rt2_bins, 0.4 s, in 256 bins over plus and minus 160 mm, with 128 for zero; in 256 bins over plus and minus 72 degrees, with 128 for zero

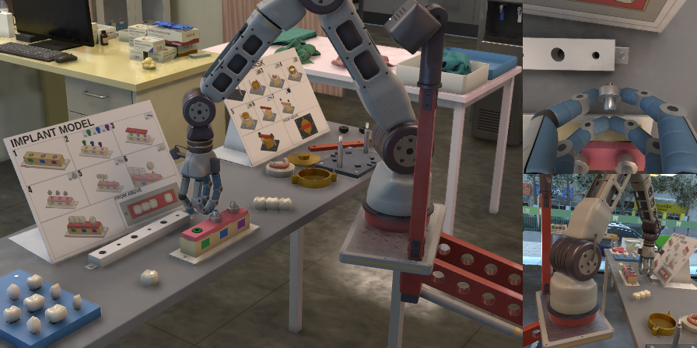R 736 197 53, 0 0 -100, -29 -96 0, 23, tips 19 -19 146, 18 20 146, -18 4 141, -18 -6 141. Base. Camera 82 1785 826, 28 -88 -37, -95 -30 0

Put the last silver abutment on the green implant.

0 124 131 166 126 125 147 239 128 124 130 128 132 131 128 132 130 128 124 131 128 128 128
